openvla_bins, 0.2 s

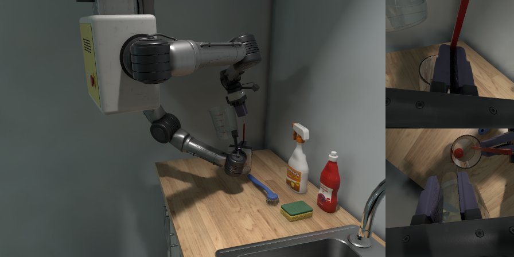R 224 -70 1414, 34 93 16, -41 30 -86, 22. L 221 77 1377, 32 -38 86, 94 9 -31, 5. Base. Camera 663, -2 -95 -32

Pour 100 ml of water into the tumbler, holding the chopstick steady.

161 122 121 123 122 112 1 128 128 128 128 128 128 16 128 128 128
